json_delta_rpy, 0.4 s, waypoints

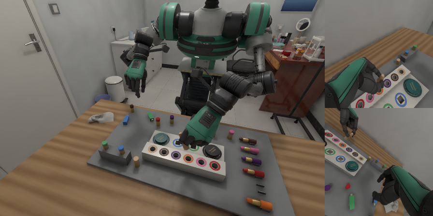R 428 -219 971, 0 0 -100, 100 1 0, 18, tips 15 24 124, 15 70 125, 6 43 75, -10 40 66, -21 39 59. L 596 9 932, -17 -37 -91, -97 25 8, 4, tips 15 -32 124, 16 -58 125, 7 -45 63, -10 -43 56, -22 -42 51. Base. Camera 928 51 1292, -77 -26 -59, -32 95 0

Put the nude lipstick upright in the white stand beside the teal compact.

{"right": {"position": {"x": 0.0, "y": 0.0, "z": 0.8}, "grip": 0.19, "thumb": {"thumb_x": 0.1, "thumb_y": -0.3, "thumb_z": 0.1}, "index": {"index_x": -0.1, "index_y": 0.1, "index_z": 0.0}, "middle": {"middle_x": 0.0, "middle_y": 0.0, "middle_z": 0.1}, "ring": {"ring_x": -0.1, "ring_y": 0.1, "ring_z": 0.2}, "little": {"little_x": 0.2, "little_y": -0.1, "little_z": -0.1}}, "left": {"position": {"x": -2.8, "y": -95.3, "z": -26.4}, "rotation": {"roll": -21.9, "pitch": 2.7, "yaw": -4.0}, "grip": 0.01, "thumb": {"thumb_x": 0.7, "thumb_y": -10.7, "thumb_z": -3.3}, "index": {"index_x": 1.6, "index_y": 10.4, "index_z": -3.6}, "middle": {"middle_x": 0.0, "middle_y": 0.0, "middle_z": -0.1}, "ring": {"ring_x": -0.1, "ring_y": -0.2, "ring_z": -0.1}, "little": {"little_x": 0.9, "little_y": 0.8, "little_z": 0.6}}, "base": {"forward": 0.0, "left": 0.1, "turn_left": 0.0}}
